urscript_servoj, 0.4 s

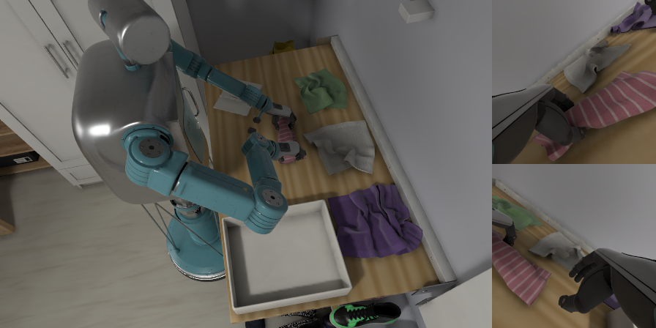R joints 67 29 -106 111 10 -72 109, 431 -53 886, 11 17 -98, 99 -2 10, 40, tips 15 19 124, 21 74 125, 4 74 125. L joints 21 31 -50 96 3 -51 58, 462 152 800, 7 -12 -99, -100 2 -8, 26, tips 15 -28 124, 21 -68 125, 4 -70 125. Torso joints 392. Base. Camera 257 -713 1915, 1 55 -84, 98 -18 -11
servoj([1.1613, 0.5037, -1.8494, 1.9402, 0.1672, -1.2515, 1.9047]) # right
rq_move(149) # right
set_thumb([0.015, 0.019, 0.124]) # right
set_index([0.021, 0.074, 0.125]) # right
set_middle([0.004, 0.074, 0.125]) # right
servoj([0.3596, 0.5404, -0.8724, 1.6685, 0.0505, -0.8966, 1.0150]) # left
rq_move(187) # left
set_thumb([0.015, -0.028, 0.124]) # left
set_index([0.021, -0.068, 0.125]) # left
set_middle([0.004, -0.070, 0.125]) # left
set_torso([0.392])
set_base([0.000, 0.000, 0.0000])

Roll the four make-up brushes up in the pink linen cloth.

rq_move(150) # right
servoj([0.3988, 0.5448, -0.8817, 1.6731, 0.1386, -0.9526, 0.9717]) # left
rq_move(234) # left
set_thumb([0.015, -0.034, 0.123]) # left
set_index([0.021, -0.065, 0.124]) # left
set_middle([0.004, -0.067, 0.124]) # left
